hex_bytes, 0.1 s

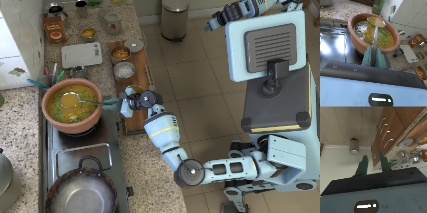R 284 1104 1259, -34 82 46, -81 0 -59, 33. L -189 1079 750, -89 43 18, 14 -12 98, 14. Base. Camera 2157, 2 82 57, 100 -3 0

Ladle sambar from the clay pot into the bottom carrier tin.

800800800800800800B2D81E82A7AE7DB817814FF1800800800
